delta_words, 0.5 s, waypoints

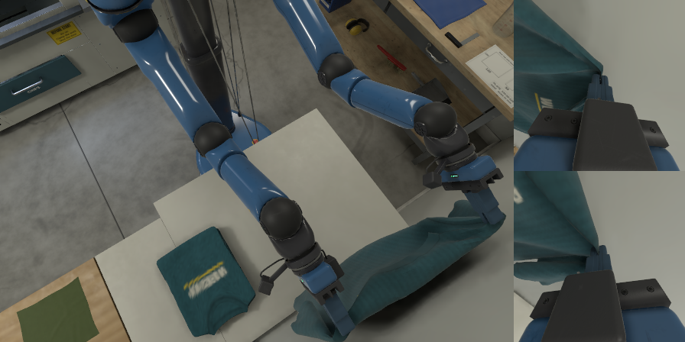R 158 571 -112, 51 24 -83, 13 -97 -21, 3. L 474 569 84, 51 24 -83, 12 -97 -21, 2. Base. Camera 1243, 0 95 30, 100 0 0

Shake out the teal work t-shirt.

R up 1 tipaway 0 close 3 L right 0 tipaway 0 close 2 B500500500
